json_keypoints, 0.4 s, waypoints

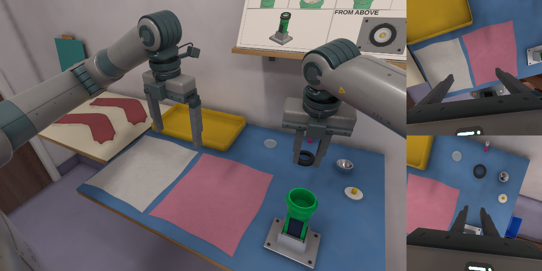R 640 -178 145, 20 6 -98, 29 -96 0, 36. L 508 121 186, 0 0 -100, 0 -100 0, 128. Base. Camera 143 -286 560, 62 53 -58, 61 -79 -8
{"right": {"points": [615.4, -185.4, 262.4, 631.3, -151.0, 145.1, 647.7, -204.9, 145.0]}, "left": {"points": [507.6, 121.0, 306.0, 507.7, 47.0, 186.0, 507.6, 195.0, 186.0]}, "base": [0.0, 0.0, 0.000]}

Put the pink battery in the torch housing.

{"right": {"points": [751.9, -139.5, 194.0, 803.9, -102.4, 88.6, 812.6, -158.1, 88.4]}, "left": {"points": [507.5, 121.1, 306.1, 507.5, 46.9, 186.2, 507.5, 194.9, 186.0]}, "base": [0.0, 0.1, 0.000]}
